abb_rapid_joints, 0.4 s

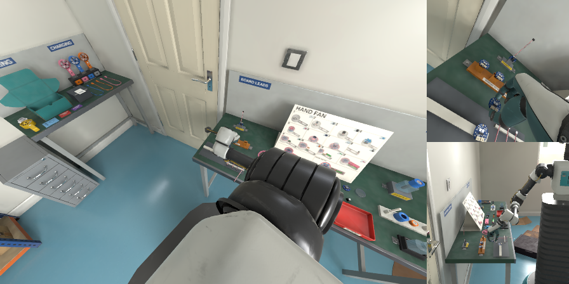R joints -15 35 101 -3 -81 86, 320 -501 854, -1 1 -100, 27 -96 -1, 14, tips 15 27 124, 15 68 125, 6 43 71, -10 40 63, -21 39 57. Torso joints 444. Base. Head -48 52. Camera 40 -61 1540, 41 -45 -79, -74 -67 0
MoveAbsJ [-14.6,35.1,101.4,-2.7,-80.6,85.8], vmax, fine, tool0;
g_MoveTo 13.6;
Set_thumb [14.9,27.1,124.3];
Set_index [15.0,67.9,125.0];
Set_middle [6.5,43.4,70.5];
Set_ring [-9.7,40.2,62.7];
Set_little [-21.3,39.2,56.7];
Set_torso [444.3];
Set_base [0.0,0.0,0.0];
Set_head [-48.0,52.0];

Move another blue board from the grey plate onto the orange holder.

MoveAbsJ [-21.8,49.7,98.6,7.8,-73.0,94.4], vmax, fine, tool0;
g_MoveTo 10.5;
Set_thumb [14.9,28.6,123.8];
Set_index [15.3,66.1,125.0];
Set_middle [6.4,43.4,70.9];
Set_ring [-9.8,40.4,62.9];
Set_little [-21.1,39.2,56.7];
